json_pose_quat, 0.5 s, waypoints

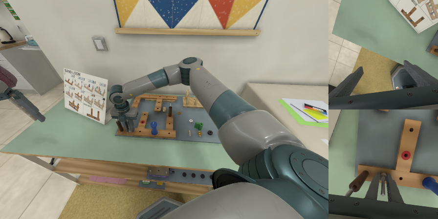R 578 -44 41, 0 0 -100, -53 -85 0, 21. L 632 337 251, 0 0 -100, 0 -100 0, 128. Base. Head -28 43. Camera 126 -38 589, 64 -34 -69, -47 -88 0
{"right": {"position": [0.578, -0.044, 0.041], "rotation": [0.001, -0.961, 0.276, 0.001], "gripper": 0.021}, "left": {"position": [0.632, 0.337, 0.251], "rotation": [0.001, 1.000, 0.001, -0.001], "gripper": 0.128}, "base": [0.000, 0.000, 0.000], "head": [-0.488, 0.756]}

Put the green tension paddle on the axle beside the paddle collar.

{"right": {"position": [0.578, -0.044, 0.057], "rotation": [0.000, -0.961, 0.276, 0.001], "gripper": 0.035}, "left": {"rotation": [0.000, 1.000, 0.001, -0.001]}}
